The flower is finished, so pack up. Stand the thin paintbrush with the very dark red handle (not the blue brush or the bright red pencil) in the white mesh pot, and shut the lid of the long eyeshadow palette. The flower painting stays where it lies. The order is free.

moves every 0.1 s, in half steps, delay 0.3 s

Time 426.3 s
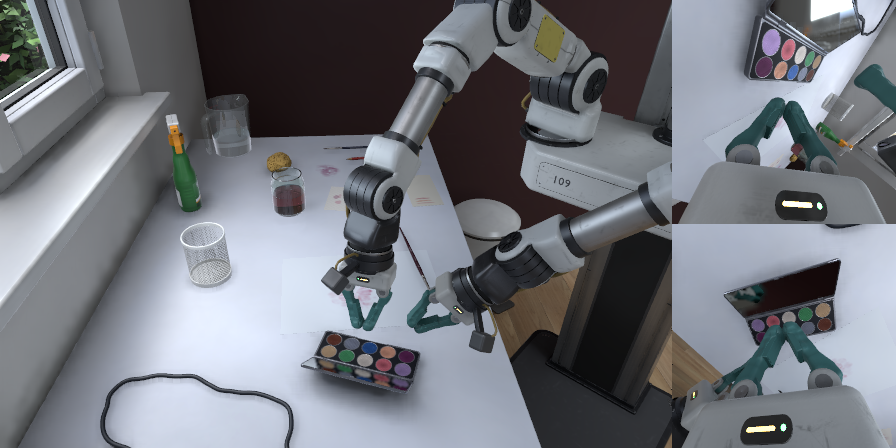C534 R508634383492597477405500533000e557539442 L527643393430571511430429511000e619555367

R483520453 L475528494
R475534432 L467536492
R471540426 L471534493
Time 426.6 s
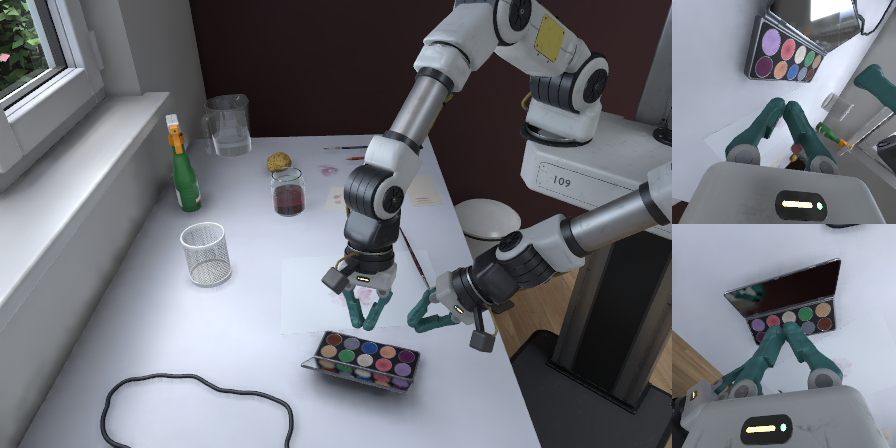C534 R508634383492597477405500533000e557538442 L527643393430571511430429511000e619555367

R478550437 L480528496
R486556452 L490520499
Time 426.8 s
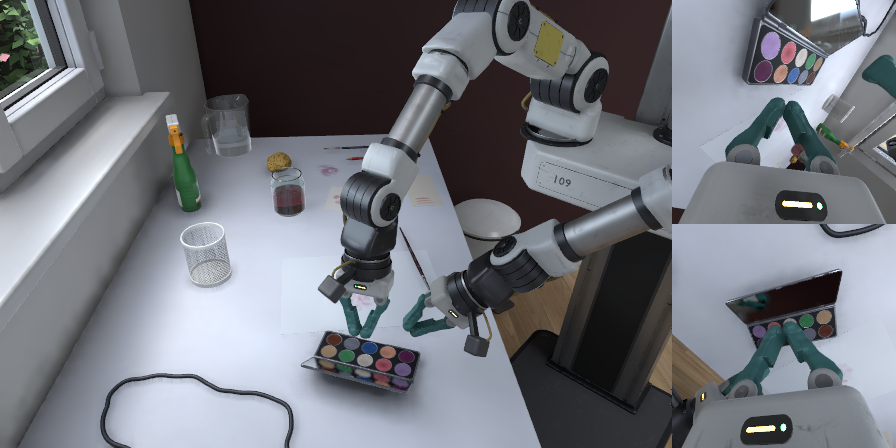C534 R506636379492597477405500532000e556543439 L525646392430571511430429511000e617558368

R492554470 L496514499
R498544487 L502510501
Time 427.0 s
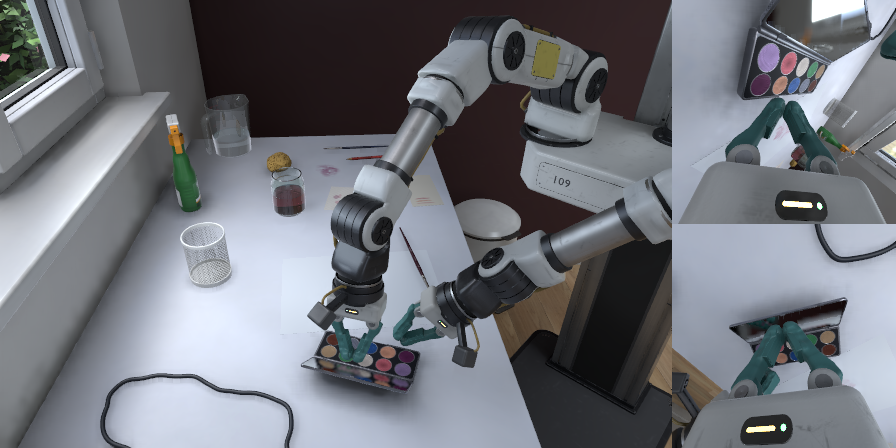C534 R503640371493597477405500532000e554553434 L521650391430571511430429511000e615561370

R502528501 L502504501
R505510510
